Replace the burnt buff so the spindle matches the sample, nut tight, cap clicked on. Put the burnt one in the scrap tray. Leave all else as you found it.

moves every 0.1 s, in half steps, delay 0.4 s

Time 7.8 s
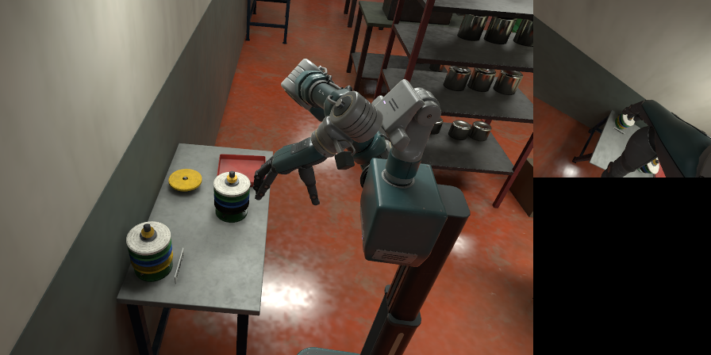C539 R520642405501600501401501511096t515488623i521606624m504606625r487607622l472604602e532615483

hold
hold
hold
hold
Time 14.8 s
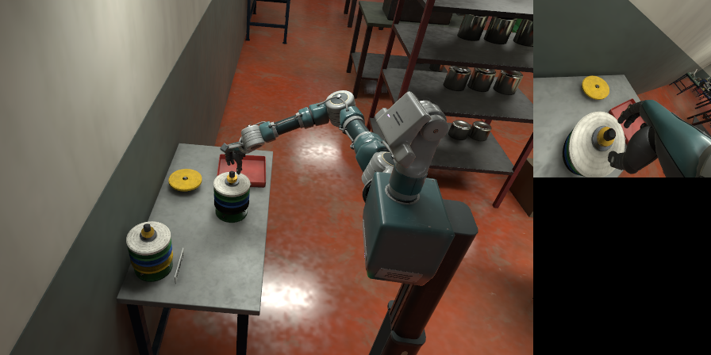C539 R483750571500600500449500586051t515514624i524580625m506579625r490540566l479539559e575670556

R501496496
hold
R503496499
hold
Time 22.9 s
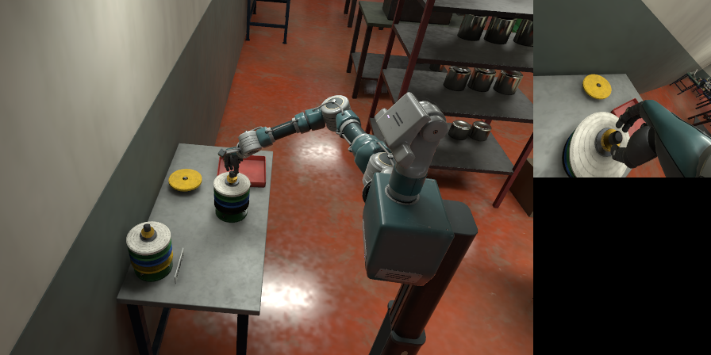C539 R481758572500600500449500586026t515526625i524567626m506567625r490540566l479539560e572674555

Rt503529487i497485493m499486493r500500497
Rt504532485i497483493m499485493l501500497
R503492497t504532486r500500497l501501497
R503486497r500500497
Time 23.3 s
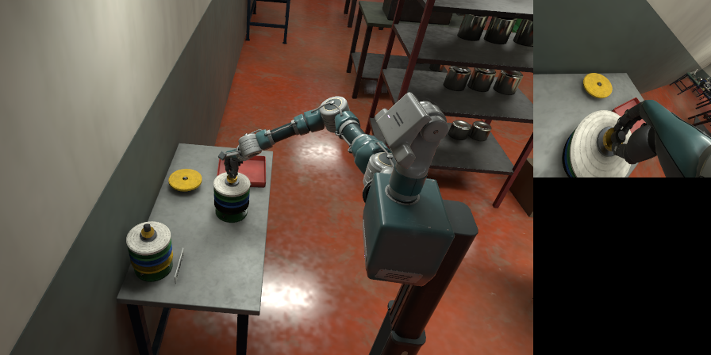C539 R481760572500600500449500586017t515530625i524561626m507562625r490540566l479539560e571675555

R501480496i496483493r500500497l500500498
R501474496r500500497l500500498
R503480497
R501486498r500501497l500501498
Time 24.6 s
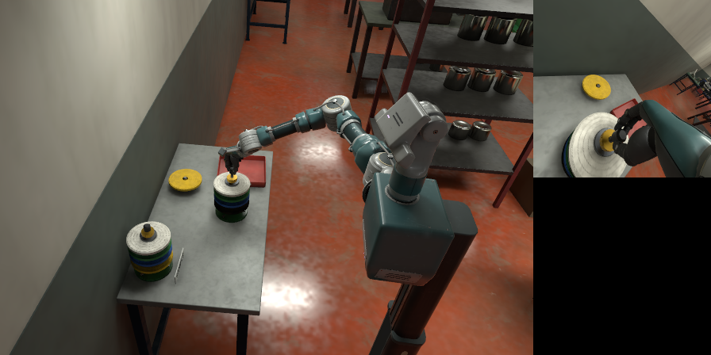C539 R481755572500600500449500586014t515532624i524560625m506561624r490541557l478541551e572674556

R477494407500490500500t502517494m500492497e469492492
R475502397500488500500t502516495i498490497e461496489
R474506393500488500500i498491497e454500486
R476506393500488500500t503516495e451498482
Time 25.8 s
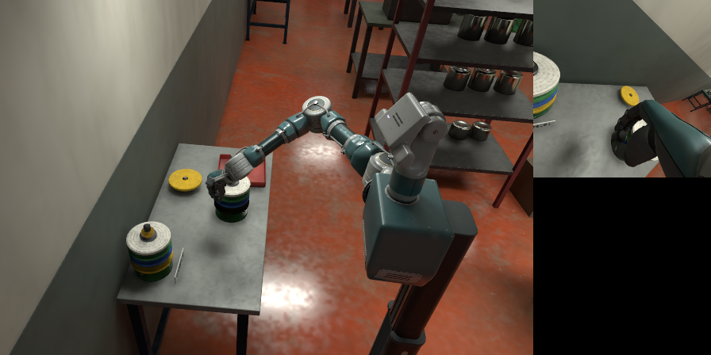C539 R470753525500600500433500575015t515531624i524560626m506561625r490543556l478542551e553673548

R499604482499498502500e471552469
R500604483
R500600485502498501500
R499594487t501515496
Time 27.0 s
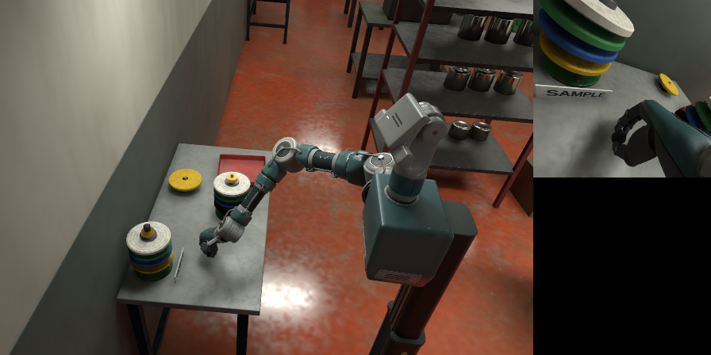C539 R465805505501600500428500570015t514530624i524560625m506561625r490543556l478542551e533701527

hold
R503504497t501512496i499494498m500496498
Rt500504499i500498499m500499499
Rt500499500i500501500m500501500
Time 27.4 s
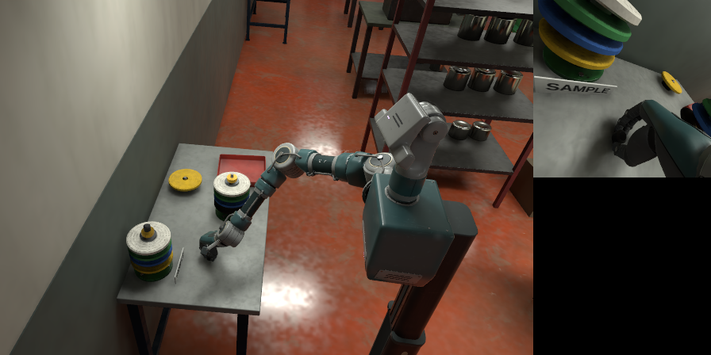C539 R465809505500600500428500570015t514530624i524559625m506561624r490543556l478542551e533704525

Rt500499500i500501500
Rt500498500i500502500m500502500
Rt500497500i500503500m500502500
Rt501494500i500508500m500506500r500499501l500499501
Rt501486501i500516500m500513501r500499502l501497503
Rt501478500i500522500m500516501r500498506l500499504
Rt501472500i500527499m500517501r500499504l501498504
Rt501475498i499517499l501499505
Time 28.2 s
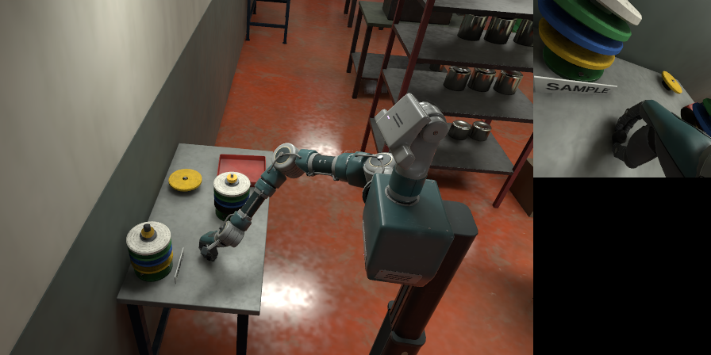C539 R465810505500600500428500570020t514528624i524562625m506564624r490543556l478542551e533704525

Rt501482498i500507500m500508500r500498503l500500503
R503498499t500499500i500496501m500507501r500498503l500500503
R503486499t499509502i500494501m501507501r500499503
R502468501t499512502r500500502
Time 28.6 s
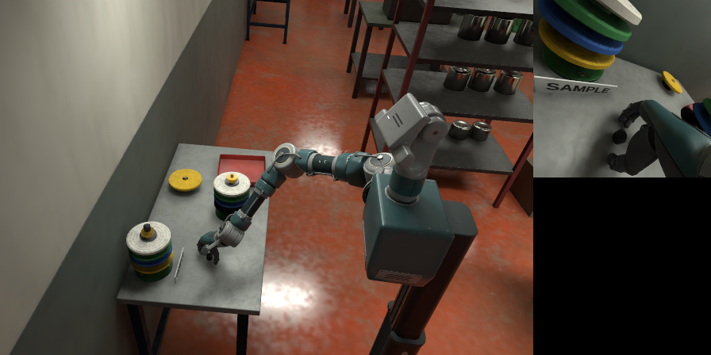C539 R465810505500600500428500570064t515506624i524588625m506580625r490541561l478540555e533704525

R501450503i500498500m501500500l501500501e504464521
R504440506t500504500m500498500r500501502e504458523
R508426516500504500500t500502500e514452534
R510412528500506500500e524448542
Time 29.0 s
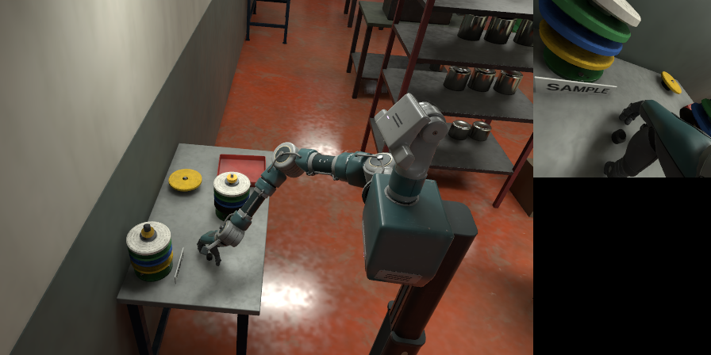C539 R465808505500600500428500570071t515501624i523587625m506588626r490539564l478539558e533704525

R511402532500506500500e530442544
R511398532500506500500e531442541
R511398532500506500500m500499500
R511398537500506500500
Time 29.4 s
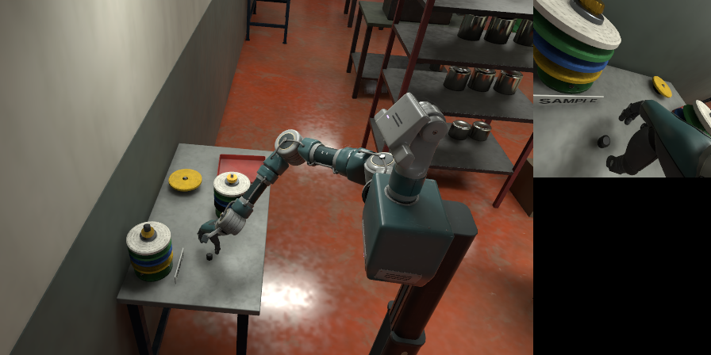C539 R466794509500600500430500571064t515507625i524586625m507587626r490540566l479539559e535695531

R515406549499508497500
R518416561499508497500
R523432576500508500500e554468532
R525448588500510500500e559476530
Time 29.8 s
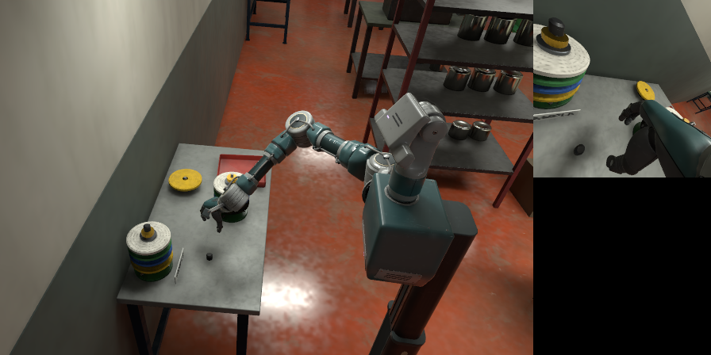C539 R468772516499600500433500574064t515508625i524586625m507586626r490540566l479539559e542683540

R527464593500510500500e557486525
R528474597500510500500
R526478601502510501500
R529480600502510501500
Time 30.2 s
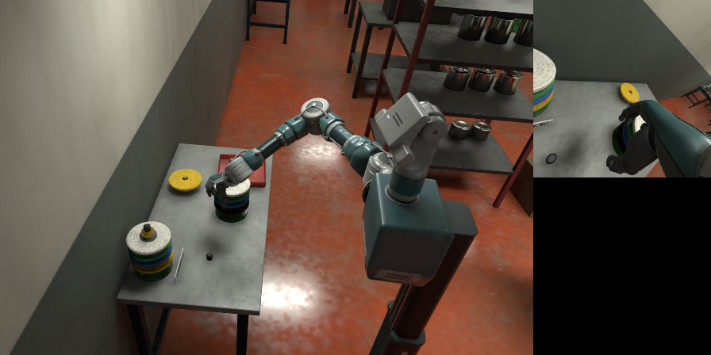C539 R471755532500600500438500578063t515508625i524586625m507586626r490540566l479539559e554674548

R528482596500508500500
R525486588500508500500
R519504564
R512524539503504499500
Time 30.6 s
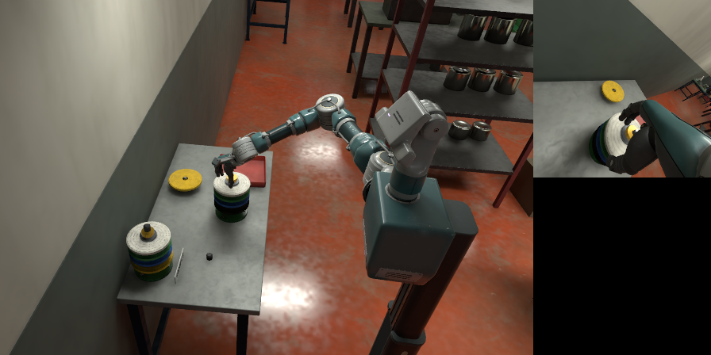C539 R476750554500600500444500583063t515508625i524586625m507586626r490540566l479539559e566672554

R506532517
R503530503
R503518497
Re494496500
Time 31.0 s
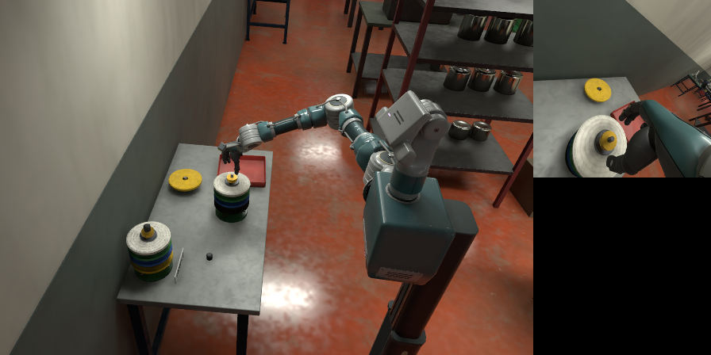C539 R481750571500600499447501585063t515508625i524586625m507586626r490540566l479539559e574673556

R502500494
hold
hold
R503498499
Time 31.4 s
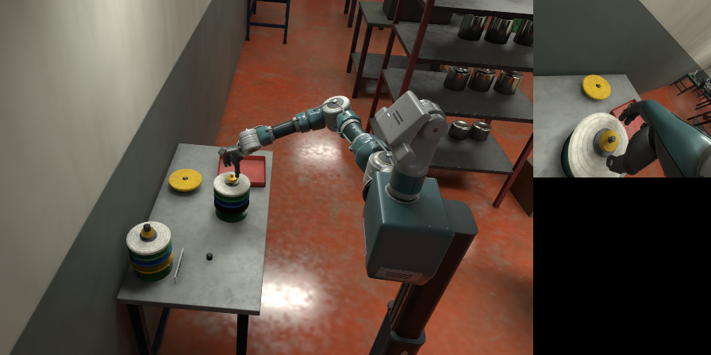C539 R481755572501600500448500586063t515508625i524586625m507586626r490540566l479539559e573675556

R503500499t500502500i500497500m500497500
R501510496t500508500i500491500m500491500
R501522496t500511500i500488500m500488500
R501528498t500511500i500488500m500487500
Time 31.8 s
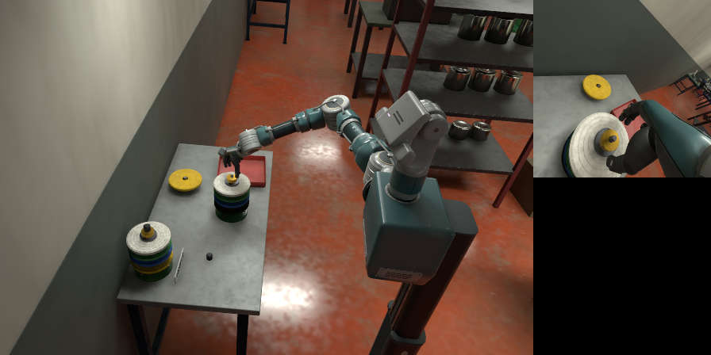C539 R481755572500600500448500586063t515508625i524586625m507586626r490540566l479539559e572674555

R501530498t500510500i500488500m500487500
R501528496t500510500i500495500m500494500
R501524496t500508500i500495500m500495500
R505520493t500504499m500497499
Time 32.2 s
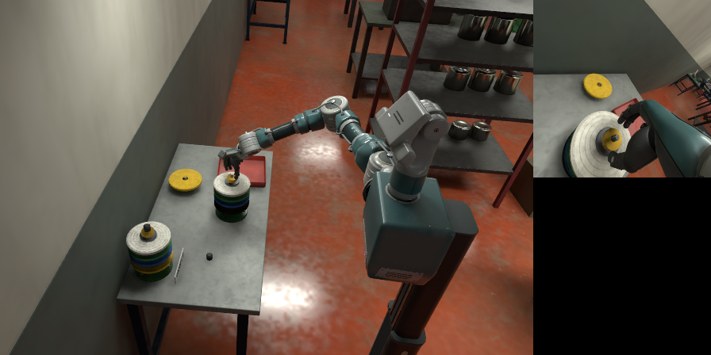C539 R481759572501600500448500586046t515516625i524576625m507576626r490540566l479539559e571675555

R504520495498500499500t501506498i500496499m500496499r500500499l500500499
Rm500495499r500500498l500500498
hold
R505516493499498497500r500501498
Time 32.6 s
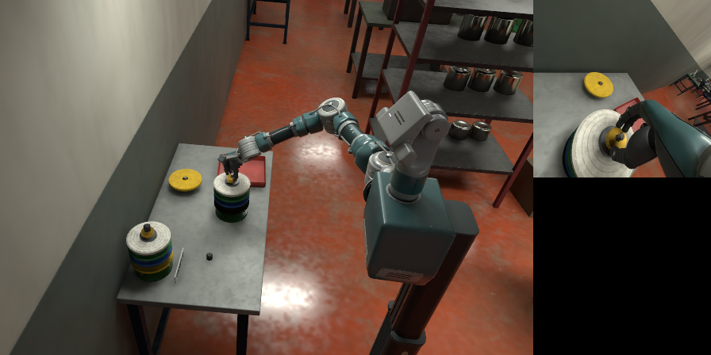C539 R480762572500600501448499586031t515523625i524569625m506569625r490540566l479539559e569676555

R505516493498482499500
R505516493498462499500
R505516493498442499500
R505516493499430497500
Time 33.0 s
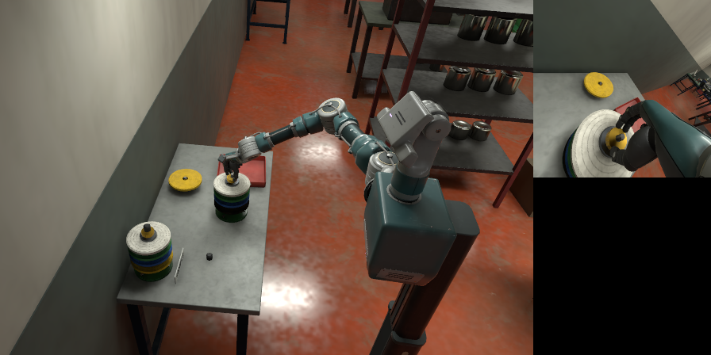C539 R480763573499600501448499586031t515522624i524567625m506568624r490540564l479539558e569677554

R507516494501432498500t496506500e519494506
R507516494500442500500t492505500m500494499
R507516494500450500500t493505499m501495499
R506516496501452498500
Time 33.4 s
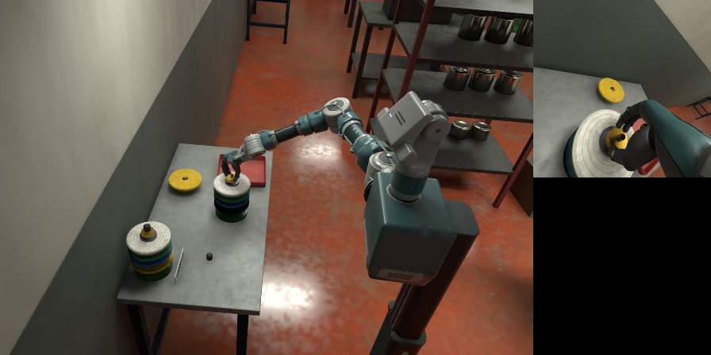C539 R480763572499600500424500565031t520522624i524568625m506569625r490541563l479539557e573677556

R508516497501452498500e503518499
R508516497503452499500e504532500
R507514499503452499500t496508500i499499500m500496500e501536498
R506512500500450500500e495538496
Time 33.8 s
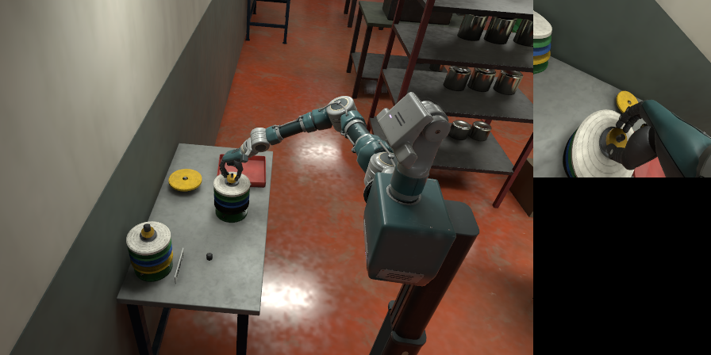C539 R480763572499600499405500530031t522522624i524568625m505569625r490541563l479539557e576675556

R506512500500440500500e481540493
R506514500502430501500e466544488
R504514500502432501500t497507499e455538484
R504514500500442500500t495506499i500497500
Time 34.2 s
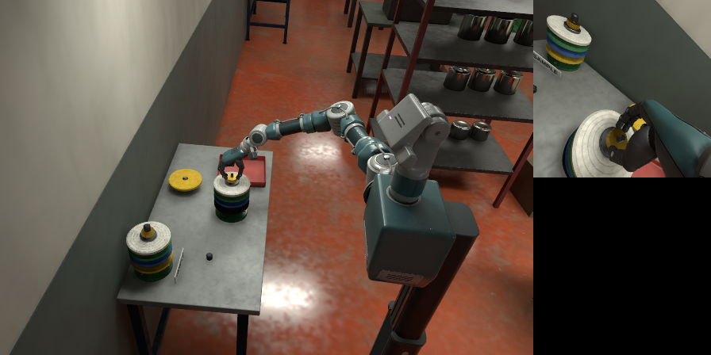C539 R480763572500600500400500496032t520521624i524567625m506569625r490541563l479539557e577680556

R504514501500462500500
R502514501500482500500
hold
hold
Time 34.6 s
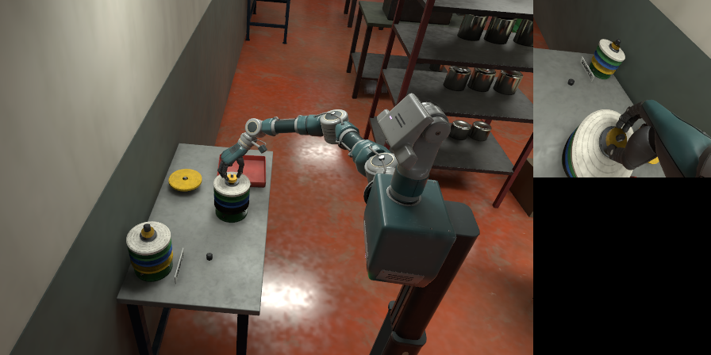C539 R480763572499600500412499452032t521522624i523569625m506569626r490541563l479539557e571687554

Rt496504499i500498499m500496499
R501516498t499501500i500499500m500499500
R499516497t500499500i500501500m500501500
R495514496t500499500i500502500m500502500
R492504493t499500500i500502500m500502500
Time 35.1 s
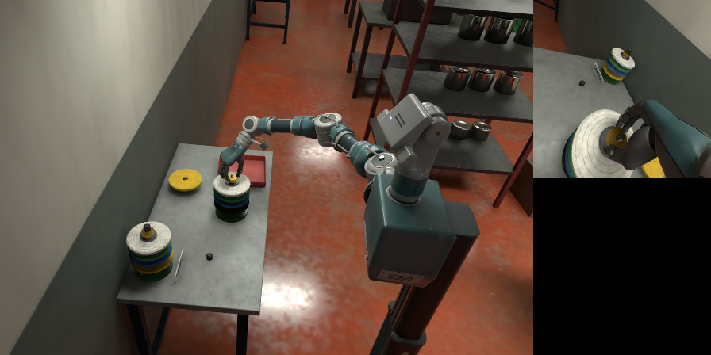C539 R480763572499600499419499442032t521522624i524568626m506569626r490541563l479539557e566689552

R492494488t499500500i500502500m500503500
R493494486t496497500i500508500m500508500r500500501
R493496486t493491500i500513500m500512500r500500502l500500501
R492496488t491485500i500517500m500516500l500500502
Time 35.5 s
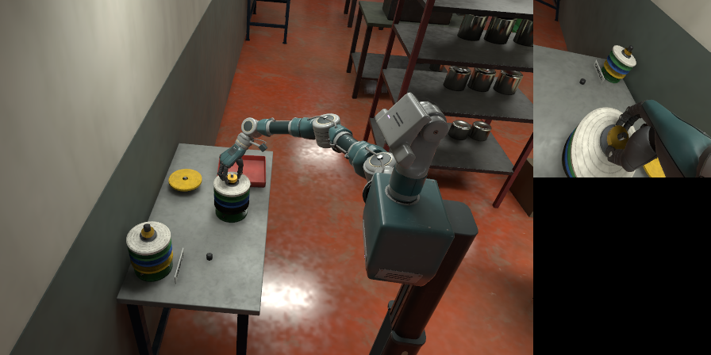C539 R480766572500600499419500441038t523517624i524570626m506571626r490541563l479539557e566690552

R491496490t491481499i499517500m500516500
R493496491t492484498r500499501
R494496493t499495499m500506499
R486496498t502505500
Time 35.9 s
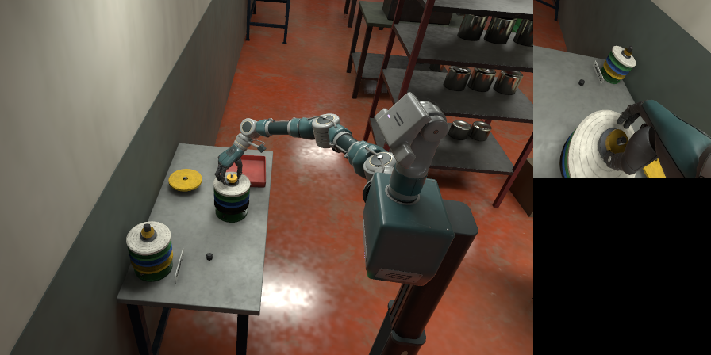C539 R478765570500600499419500441057t520508624i524580626m506580626r490541564l478539558e565690552

R477496504500502500500t503508501
R468498498500506500500
R465496490500510500500
R466496478502510501500t500506501
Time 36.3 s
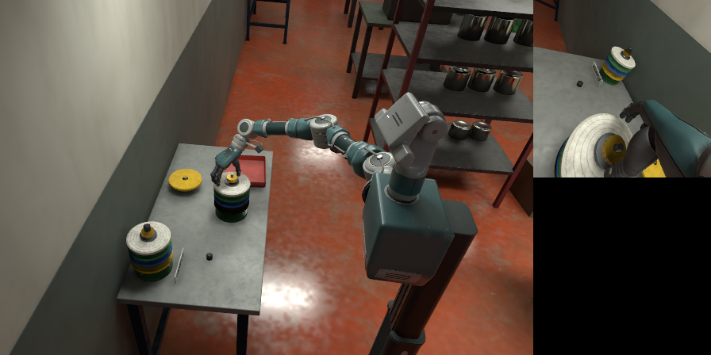C539 R476765569500600499419499441086t513493623i523594626m506594625r490540566l478539559e563690551

R471496469502510501500t503508501
R485496462500512500500t506508502
R502496462499514502500t511508502
R519498469500514500500t514505502
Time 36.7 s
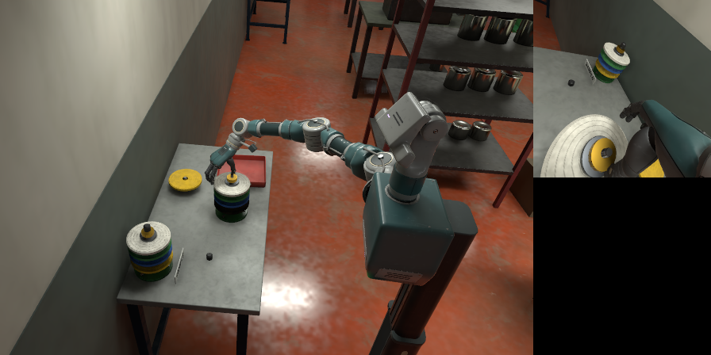C539 R470765571500600499416500446085t512494623i523594626m506594625r490540566l478539559e557692548

R532500480500514500500t515499501e534486518
R535500495500514500500t511494500
R535500510498514499500t506491499
R529500520500514500500t501489499
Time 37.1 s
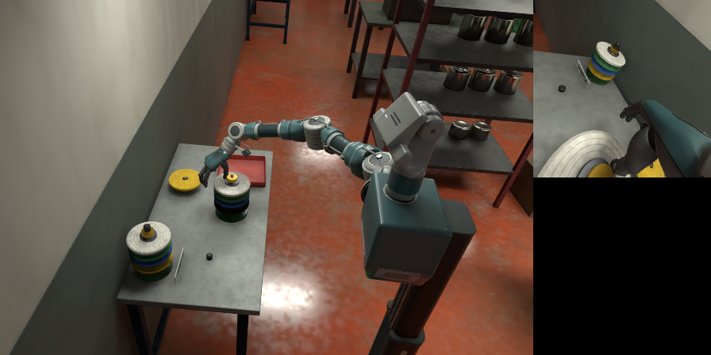C539 R466765564500600500412500452072t509507625i523594626m506594625r490540566l478539559e558690549

R521500528500512500500t497488499
R511500532500512500500t495488499
R501498535500512500500t490491499
R487498532502512501500t488496499
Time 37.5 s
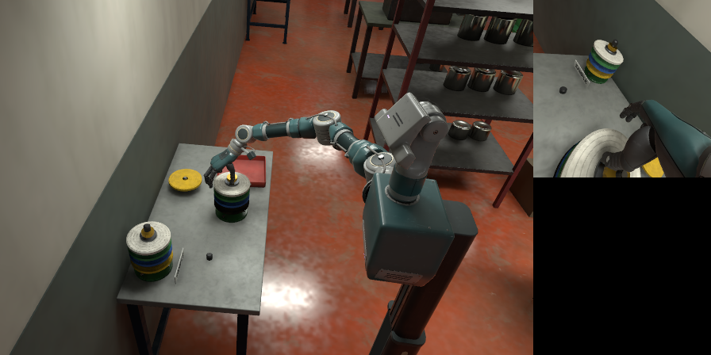C539 R472765564500600499408500461072t526507625i523594626m506594625r490540566l478539559e566687552

R478498523502512501500t487502500
R470496510499510502500t489506500
R467494495499510502500t492508501
R471496482500512500500t496509501
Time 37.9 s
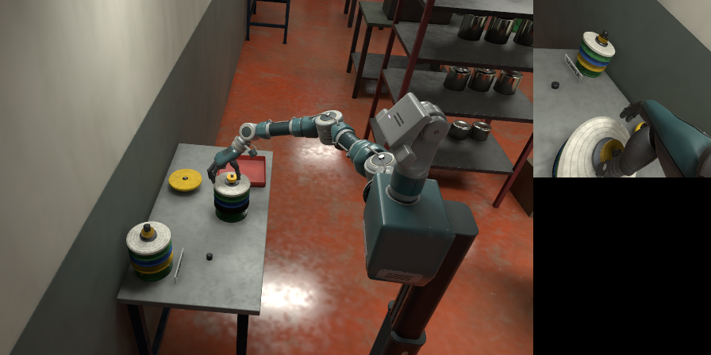C539 R473765571500600499405500470088t525491623i523594626m506594625r490540566l478539559e568687553

R479496472502512501500t502508501
R492494467502512501500t507508502
R505496467500514500500t511506502
R518498471498514499500t513501502
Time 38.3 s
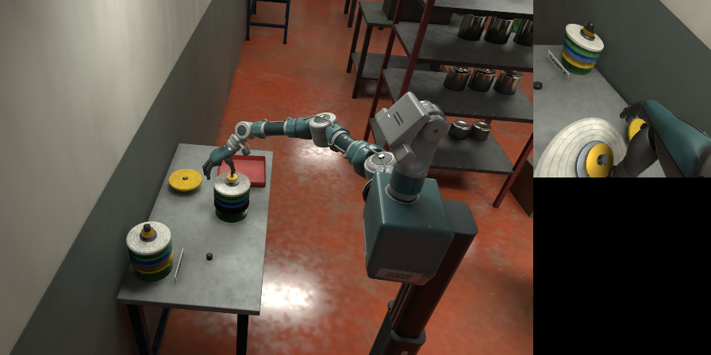C539 R467765574500600499402500478086t508494623i523594626m506594625r490540566l478539559e562689551

R531500478498514499500t514495501e523484512
R538502492500514500500t513490500e528482511
R540502508500514500500t509486499
R535502521500512500500t503485499
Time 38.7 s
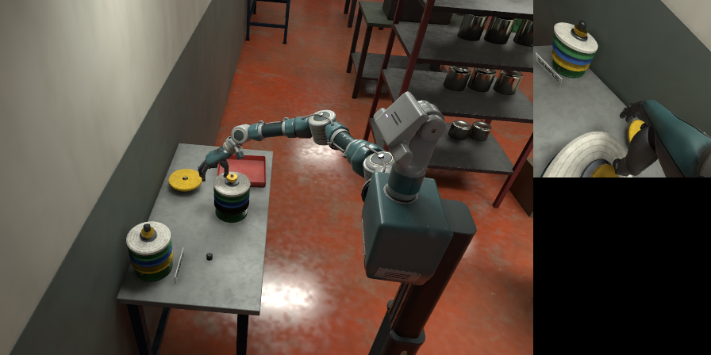C539 R464764569500600500401500486070t505509624i523594626m506594625r490540566l478539559e563687551

R526500528500512500500t497486499
R514500534500512500500t496489499
R501498535500512500500t491494499
R489498528502512501500t489500500
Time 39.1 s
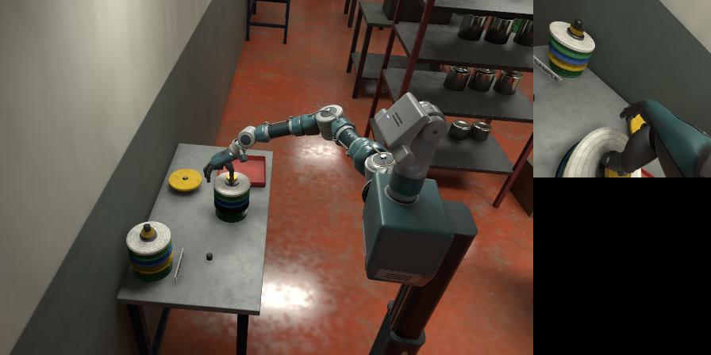C539 R471764567500600499400500496074t525506625i523594626m506594625r490540566l478539559e568683554

R480498522502512501500t488505501
R472496510500510500500t490509501
R467498495500510500500t494510501
R472496484502512501500t500511501
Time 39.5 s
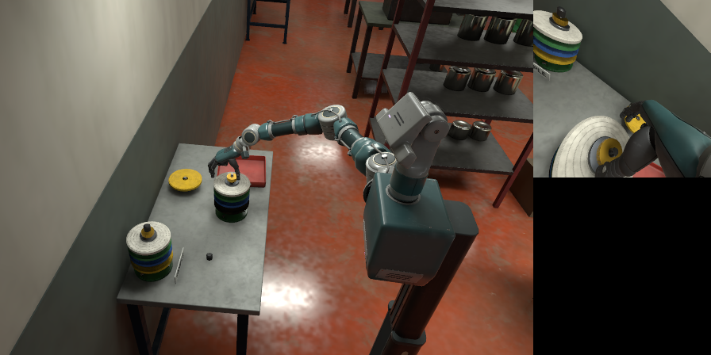C539 R473764575500600499400500505090t524489623i523594626m506594625r490540566l478539559e570683554

R481496473500514500500t505509502
R493496465499514502500t510507502
R505498461499514502500t513503502
R520500467500514500500t514496501e509482506
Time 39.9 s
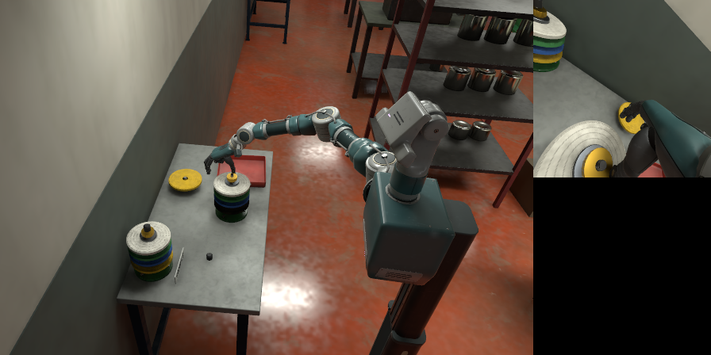C539 R467765578500600500401500513084t506495623i523594626m506594625r490540566l478539559e565684553

R533502477500514500500t513489500e519480507
R539502494500514500500t508487499
R540502508500512500500t503486499
R536502519500512500500t498487499
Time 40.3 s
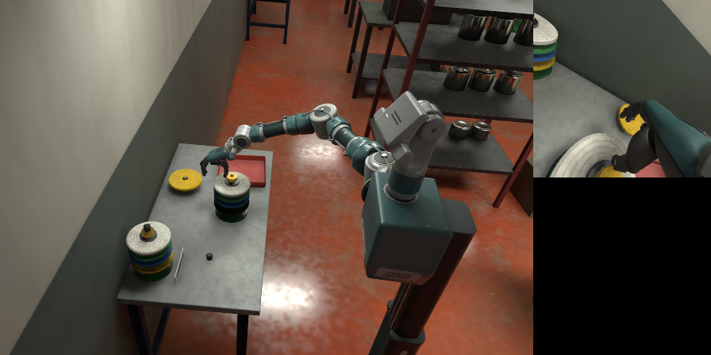C539 R464764572499600500402500522067t510512625i523594626m506594625r490540566l478539559e564681552

R529502525501512498500t495489499
R518500531501512498500
R507500531500510500500t490499500
R501498520500506500500t488504501
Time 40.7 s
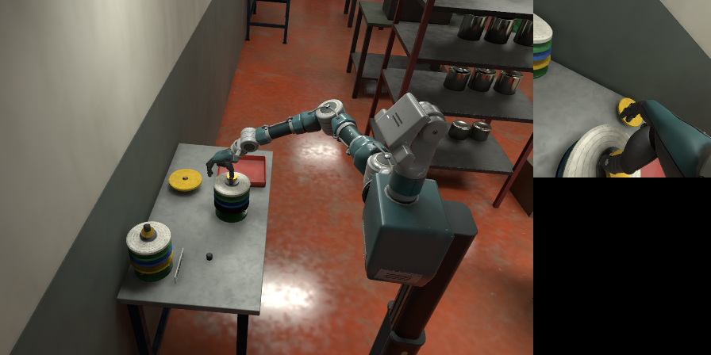C539 R471764572499600500405499531078t525501624i523594626m506594625r490540566l478539559e568678554

Rt490508501
Rt492510501
R500498496t495512501
Rt498511501
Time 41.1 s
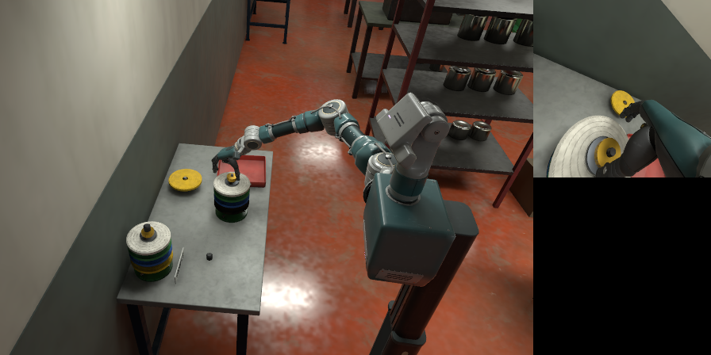C539 R474764578500600500408500539091t522488623i523594626m506594625r490540566l478539559e570678555

R497498497t501510501
R490496504499506502500t503509501
R481496510499510502500t505508501
R474496505499512502500t507508502
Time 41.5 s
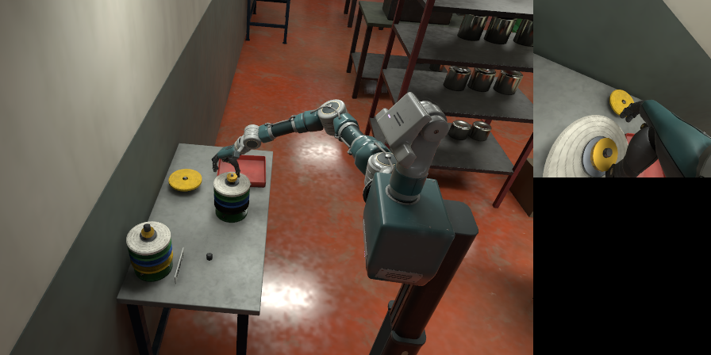C539 R474764579500600500408500539084t510496623i523594626m506594625r490540566l478539559e570678555

R472496495500512500500t509507502
R475496481500514500500t511505502
R482498471500514500500t512501501
R495498465500512500500t512495500
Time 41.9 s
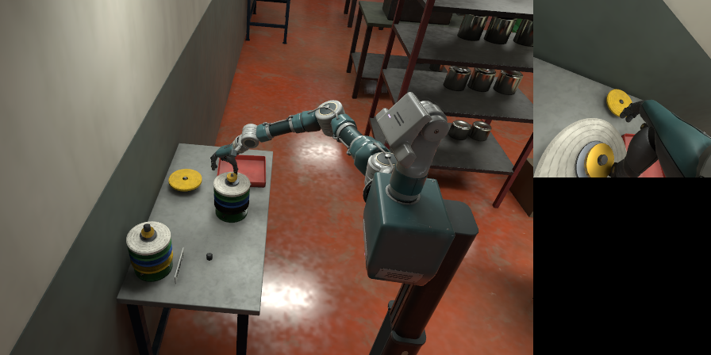C539 R471764582500600499410500543079t508500623i523594626m506594625r490540566l478539559e567679554

R510500465502512501500t510490500
R524500473502514501500t505488499e509488504
R531498482500514500500t501490499e515494506
R535498495500512500500t497491499e519496507
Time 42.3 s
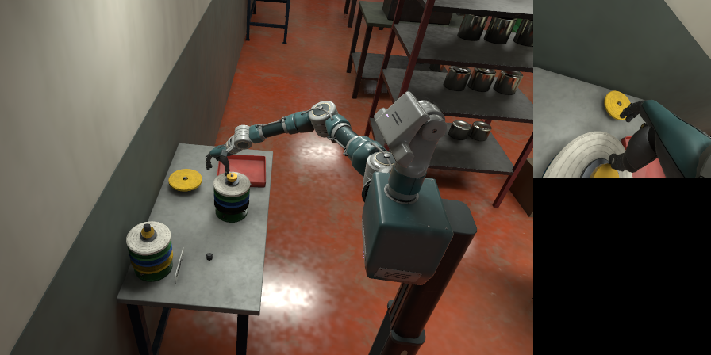C539 R466764579500600499414501551068t514512625i523594626m506594625r490540566l478539559e562679552

R537502504500512500500t495493499
R531498515500512500500t494496499
R527500524500512500500t492498500
R516498530500510500500t491502500
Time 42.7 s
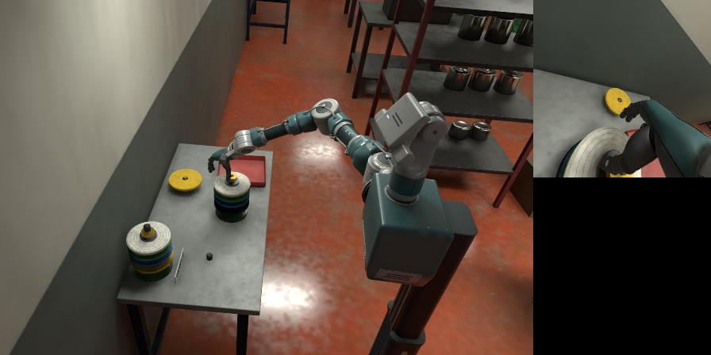C539 R470764575500600500419500559079t523500625i523594626m506594625r490540566l478539559e564677553

R505498535500510500500t489505501
R492498531500512500500t489510501
R477498525500512500500t493512501
R470496510500512500500t499512501
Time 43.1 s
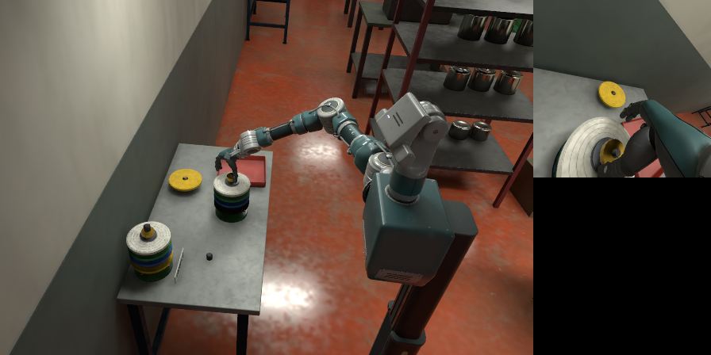C539 R476764578500600500425500566088t523491623i523594626m506594625r490540566l478539559e569676554

R470494494499512502500t504510502
R475494481501512503500t508507502
R483496472502512501500t511502502
R495496465500512500500t511495501
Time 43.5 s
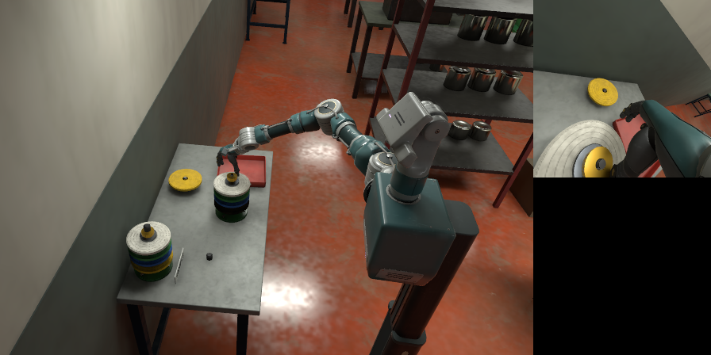C539 R474764586500600499431501573083t506497623i523594626m506594625r490540566l478539559e566677554

R506498464500512500500t510489500
R522500468500512500500t506484499
R532500479500512500500t500485498
R535500493500512500500t497488498
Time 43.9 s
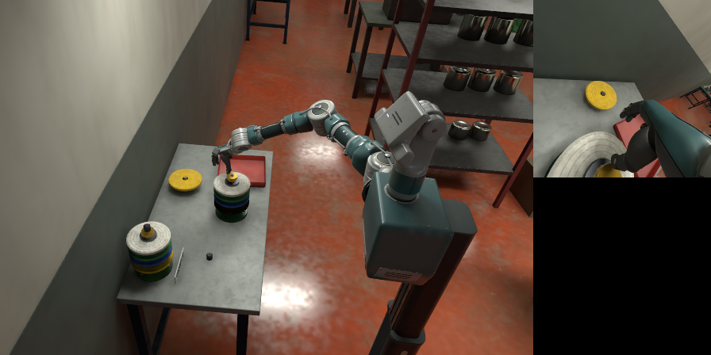C539 R469763583500600500438500578065t511514625i523594626m506594625r490540566l478539559e561678552

R534500501500512500500t494493499
R523500503t493498500
Rt493502500
Rt495504500
